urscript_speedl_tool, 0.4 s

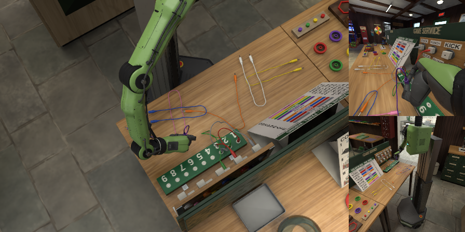R -42 1528 504, 27 83 49, 96 -20 -20, 1, tips 18 36 106, 19 58 108, 7 45 63, -10 43 55. Base. Camera 2512, -5 93 36, 100 6 0

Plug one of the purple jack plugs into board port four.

speedl(in_tool([0.029, 0.042, -0.078, -0.11, 0.28, -0.07]), a=5)
rq_move(254)
set_thumb([0.000, 0.000, 0.000])
set_index([0.000, 0.000, 0.000])
set_middle([0.000, 0.000, 0.000])
set_ring([0.000, 0.000, 0.000])
set_base([0.000, 0.000, 0.000])
